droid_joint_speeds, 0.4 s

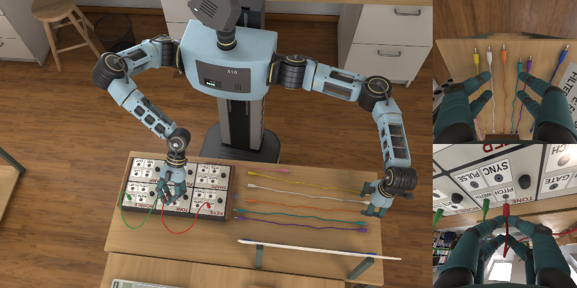R joints 125 21 -127 109 70 -60 12, 557 -82 117, 64 -8 -76, 13 99 1, 2, tips 19 -6 131, 19 12 131, -19 5 131, -19 -6 131. L joints 121 87 -118 75 -81 94 -4, 410 567 93, 2 -15 -99, 99 12 0, 43, tips 18 30 131, 19 -30 131, -19 -30 131, -19 30 131. Torso joints 646. Base. Camera 965 296 1383, -45 -19 -87, -26 96 -8

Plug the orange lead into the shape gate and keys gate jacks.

[0.00, 0.00, 0.00, 0.00, 0.00, 0.00, 0.00, 1.00, 0.000, 0.000, 0.000, 0.000, 0.000, 0.000, 0.000, 0.000, 0.000, 0.000, 0.000, 0.000, -0.23, -0.05, -0.07, -0.20, 0.10, -0.25, -0.19, 0.61, 0.000, 0.000, 0.000, 0.000, 0.000, 0.000, 0.000, 0.000, 0.000, 0.000, 0.000, 0.000, 0.000, 0.000, 0.000, 0.000]
